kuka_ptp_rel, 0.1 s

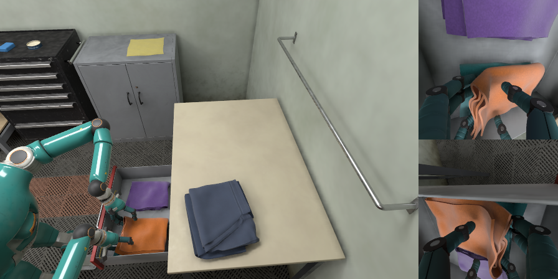R joints 110 49 -77 114 63 -76 -94, 517 -8 726, 34 16 -93, -93 -9 -36, 44, tips 0 -31 145, 12 30 147, -12 30 146. L joints 112 68 -86 126 61 -65 -85, 509 103 727, 38 -18 -91, 93 9 37, 45, tips 0 32 145, 12 -30 147, -12 -30 147. Torso joints 301. Base. Camera 900 -360 1802, -1 67 -74, 100 2 0

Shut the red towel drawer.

R: PTP_REL {A1 0.38, A2 -0.05, A3 0.27, A4 -0.18, A5 1.28, A6 -0.47, A7 -0.35}
L: PTP_REL {A1 0.23, A2 0.32, A3 0.25, A4 0.12, A5 1.04, A6 0.09, A7 -0.37}
L: GRIP(44.1)
